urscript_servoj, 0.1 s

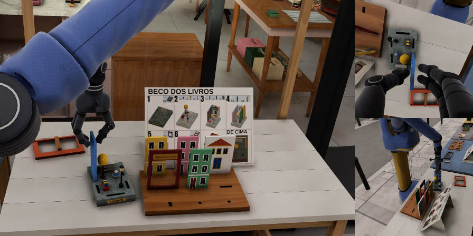R joints -43 132 16 123 -45 8 51, 603 -429 183, 0 2 -100, -13 99 2, 18, tips 0 -22 176, 15 19 178, -15 19 178. Torso joints 771. Base. Camera -678 -368 993, 84 -23 -49, -21 -97 8
servoj([-0.7543, 2.3073, 0.2844, 2.1447, -0.7790, 0.1411, 0.8944])
rq_move(224)
set_thumb([0.000, -0.022, 0.176])
set_index([0.015, 0.019, 0.178])
set_middle([-0.015, 0.019, 0.178])
set_torso([0.771])
set_base([0.000, 0.000, 0.0000])

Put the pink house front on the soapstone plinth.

rq_move(225)
set_thumb([0.000, -0.021, 0.176])
set_index([0.015, 0.020, 0.178])
set_middle([-0.015, 0.020, 0.178])
